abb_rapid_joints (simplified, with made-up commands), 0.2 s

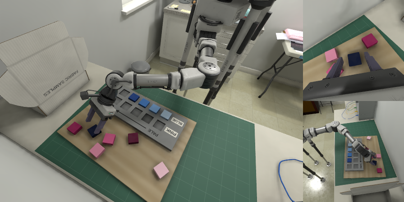R joints -35 91 91 80 118 60 -49, 980 -52 62, 64 -3 -77, -6 -100 -1, 64. Torso joints 610. Base. Camera 1041 312 587, -49 -42 -76, -69 72 6
MoveAbsJ [-35.4,91.3,91.2,79.5,117.8,60.5,-48.9], v10, fine, tool0;
g_MoveTo 64.5;
Set_torso [610.4];
Set_base [0.0,0.0,0.0];

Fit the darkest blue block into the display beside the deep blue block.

MoveAbsJ [-35.1,90.6,91.6,78.7,118.3,59.8,-48.7], v20, fine, tool0;
Set_base [-0.1,0.1,0.0];
